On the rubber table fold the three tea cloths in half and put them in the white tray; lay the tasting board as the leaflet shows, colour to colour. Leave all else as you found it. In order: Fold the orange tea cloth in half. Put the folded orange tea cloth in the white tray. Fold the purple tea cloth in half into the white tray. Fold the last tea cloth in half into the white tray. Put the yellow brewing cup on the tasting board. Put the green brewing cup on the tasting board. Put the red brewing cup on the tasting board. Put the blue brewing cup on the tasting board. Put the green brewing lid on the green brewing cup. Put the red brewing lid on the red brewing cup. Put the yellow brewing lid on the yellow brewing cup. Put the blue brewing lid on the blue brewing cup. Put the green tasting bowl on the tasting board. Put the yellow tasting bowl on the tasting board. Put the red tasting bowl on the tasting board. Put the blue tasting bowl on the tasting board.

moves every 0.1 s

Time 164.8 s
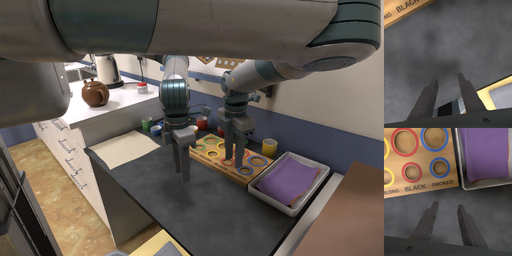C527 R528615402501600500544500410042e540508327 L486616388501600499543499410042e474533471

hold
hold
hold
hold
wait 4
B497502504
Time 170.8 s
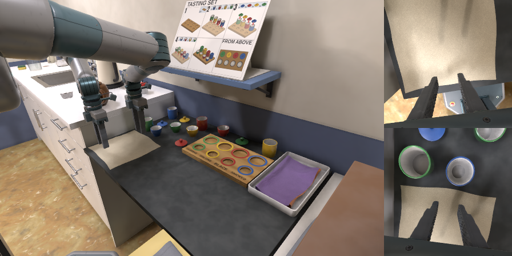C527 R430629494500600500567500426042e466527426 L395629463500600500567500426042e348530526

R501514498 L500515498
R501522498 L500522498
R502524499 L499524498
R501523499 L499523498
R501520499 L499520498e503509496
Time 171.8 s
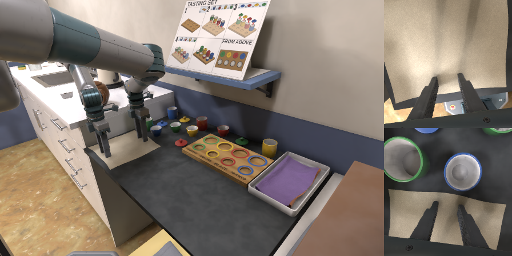C527 R430641494500600500567500426042e462535425 L395641463500600500567500426043e349537524

hold
R500501499500500500497 L500501499500500500497
hold
R500501498500500500497 L500501499500500500497
hold
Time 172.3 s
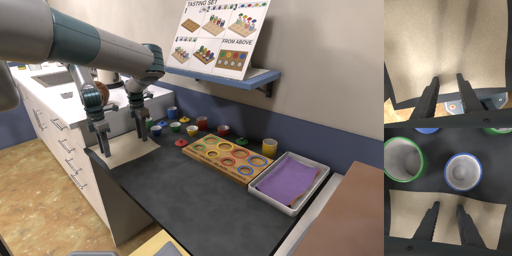C527 R430641494500600500567500426036e462535425 L395641463500600500567500426038e349537524

R500501498500500500497 L500501499500500500497
hold
R500501498500500500497 L500501499500500500497
hold
R500501498500500500497 L500501499500500500497
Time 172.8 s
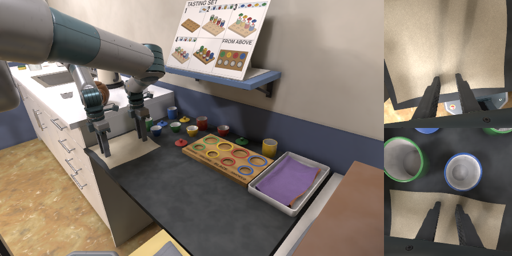C527 R430641494500600500567500426029e462535425 L395641463500600500567500426031e349537524

hold
R500501498500500500497 L500501499500500500497
hold
R500501498500500500497 L500501499500500500497
hold
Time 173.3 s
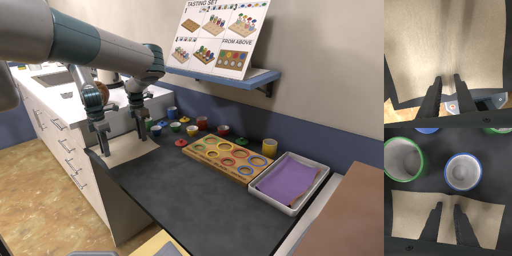C527 R430641494500600500567500426025e462535425 L395641463500600500567500426026e349537524

R500501498500500500497 L500501499500500500497
hold
R500501498500500501497 L500501499500500500497
hold
R500501498500500500497 L500501499500500500497
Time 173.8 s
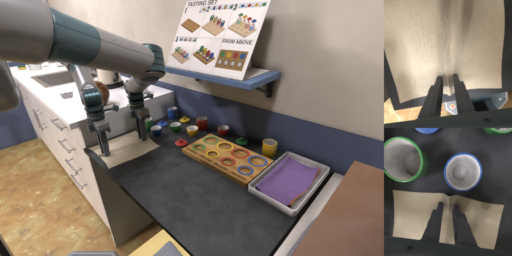C527 R430641494500600500567500426020e462535425 L395641463500600500567500425022e349537524

hold
R500501499500500500497 L500501499500500500497
hold
R500501499500500500497 L500501499500500500497
hold
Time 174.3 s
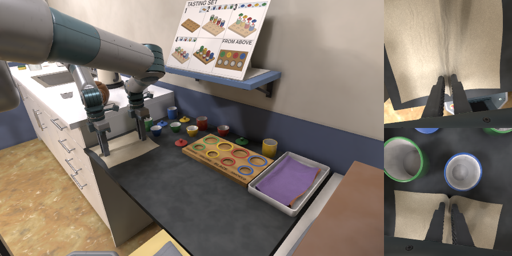C527 R430641494500600500567500426014e462535425 L395641463500600500567500425015e349537524

R500501498500500500497 L499501499500500500497
hold
R501501498500500500497 L499501499501500500497
hold
L499501499500500500497
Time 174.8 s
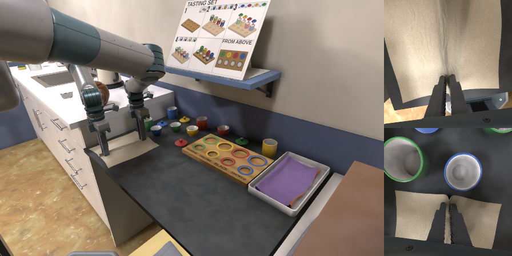C527 R430641494500600500567500426010e462535425 L395641463500600500567500425003e349537524

L499501499500500500500
L499501499500500500497
hold
hold
L499501499500500500508
hold
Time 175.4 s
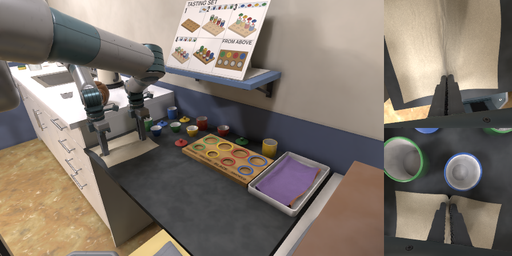C527 R430641494500600500567500426010e462535425 L395641463500600500567500425002e349537524

hold
hold
hold
R500501499500500500497
hold
hold
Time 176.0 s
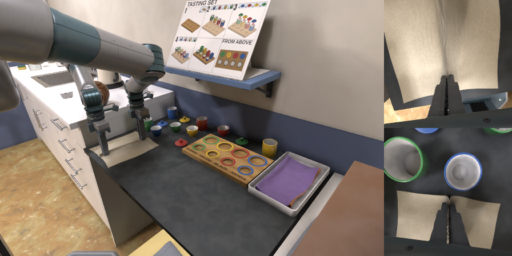C527 R430641494500600500567500426004e462535425 L395641463500600500567500425003e349537524

R501501499500500500497
hold
hold
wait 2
R500495498500500500506 L499495498
R500488498 L499488498
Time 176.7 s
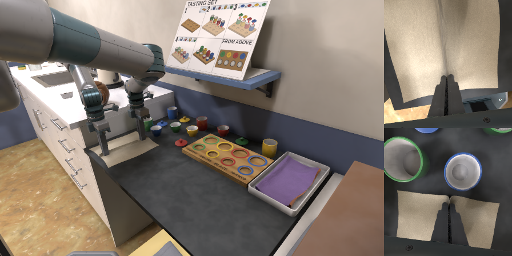C527 R430641494500600500567500426002e462535425 L395641463500600500567500425003e349537524

R500476497 L499476497
R500466497 L499466496
R500460495 L499459495
R500457495 L499457493e505475507
R501458494 L501457494
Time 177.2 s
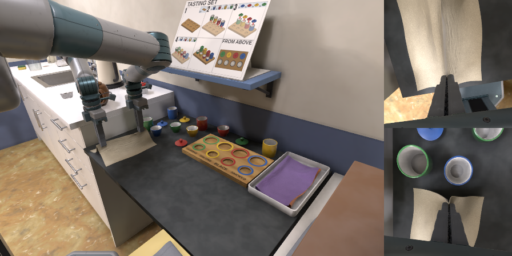C527 R430629494500600500567500426002e467527425 L395629462501600500567499425003e349531526

R503459494 L502460493
R505463492500500500500 L505463491
R508466489501499499500 L509466487500499500500
R514468484 L516469481
R520470478501499499500e526474484 L522471474500499499500e537488492
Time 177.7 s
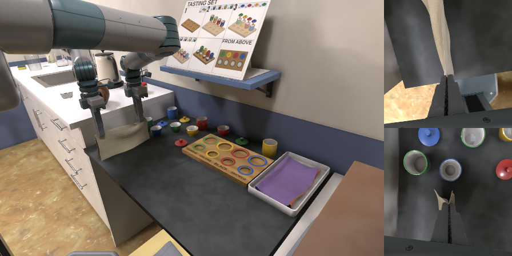C527 R433613490501600501567500426002e475517422 L398613457501600500567499426003e354523527

R526472472501499499500e531475478 L527473469500499499500
R530475468501499499500 L531476466500499499500
R531479465501498499500 L532481464500499499500
R531484465 L532485464500498499500
R530488467501498498500 L531489466
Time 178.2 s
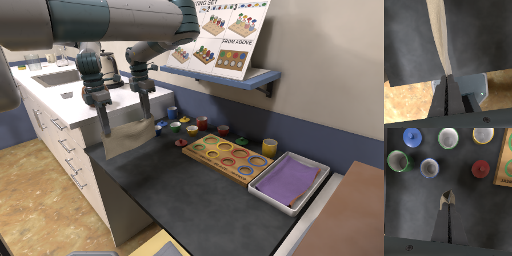C527 R445604477502600503569501427002e488508412 L411604444502600500569499427003e374521520

R530492468 L531492467499498498500
R530494469501499498500 L530494468e536502477
R531495470501499498500 L531495468499498497500e534502477
R531496470502498498500 L532496468
R531496470 L532496468500498497500
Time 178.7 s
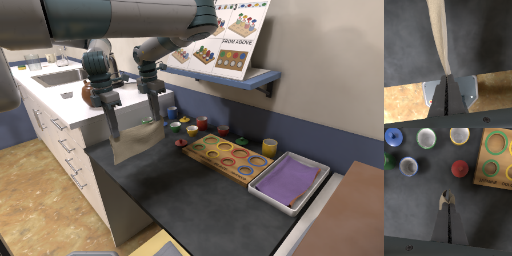C527 R458602465504600505570500429002e499504399 L424602432504600499570497429003e389522511

R532496470502498498500e520492467 L533496468
R532497471 L533497468499498498500
R530497472501498498500 L531498470499499498500
R527498475 L528499473499499498500
R523498479501499499500 L524498477499499498500
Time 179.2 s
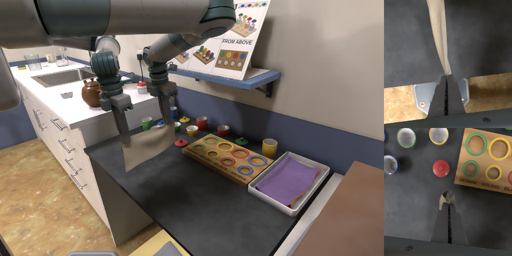C527 R470602454506600507572500430002e507501385 L437602420507600499572495430003e401523500

R519499482501499499500 L520498482500499498500
R514499487 L514499486500499498500
R510499490 L510499490
R506499495 L505499494
hold
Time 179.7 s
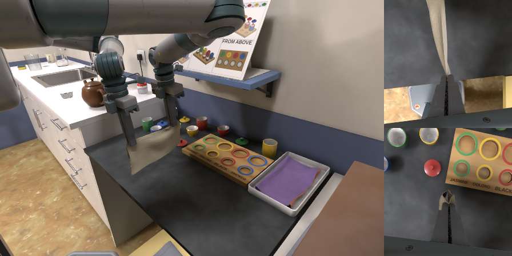C527 R475601450506600507572501431002e510501377 L443602415508600499572493431003e406524494

hold
R499499500
hold
hold
B502499497
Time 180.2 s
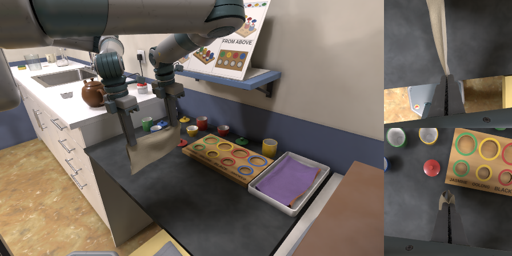C527 R476601450506600507572500431002e510501377 L443601415509600499572493431003e406524494

B508493486
B518483470
R503501499501500500500 B527473454
B534466442
B537463437
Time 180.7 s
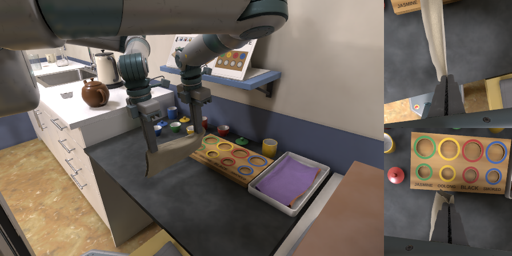C527 R505602430508600506561500421002e525501356 L467602401508600498561493421003e437524485

B536464438
B531468444
B524475455
B515484471
B506494488
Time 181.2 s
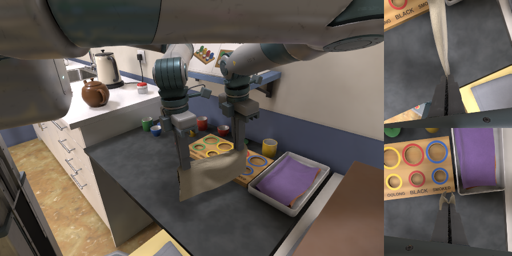C527 R532602402508599506547501412002e541500323 L489602380508600497547494412003e479524467

hold
L497499503
hold
hold
hold
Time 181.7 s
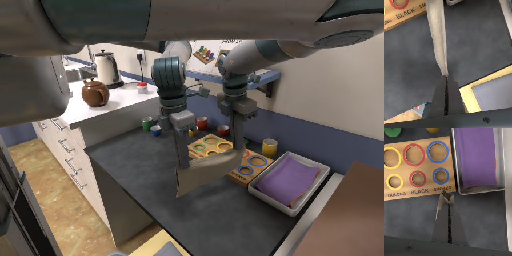C527 R531602403509599505547500412002e541501323 L489602381508600497547493412003e479524466

hold
hold
hold
hold
hold
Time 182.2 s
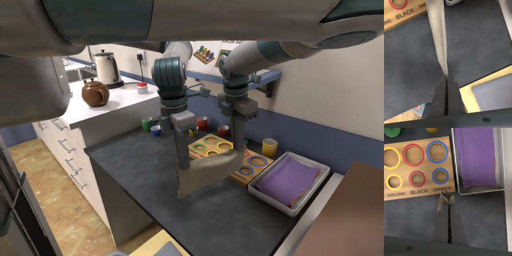C527 R531601403509599505547500412002e541501323 L489602380508600497547493412003e479524466

hold
R499499500
hold
hold
hold
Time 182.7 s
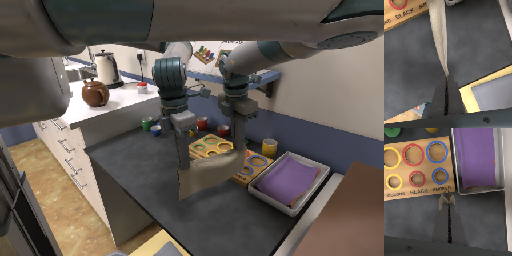C527 R531601403509599505547500412002e541501323 L489602380508600497547493412003e479524466

hold
hold
hold
hold
hold
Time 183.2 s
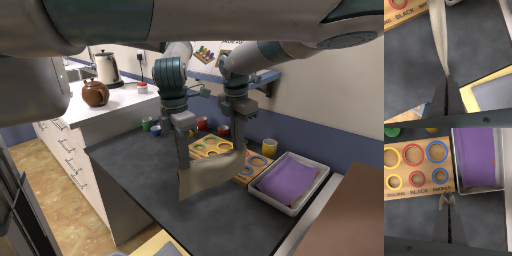C527 R531601403509599505547500412002e541501323 L489602380508600497547493412003e479524466

hold
hold
hold
hold
hold
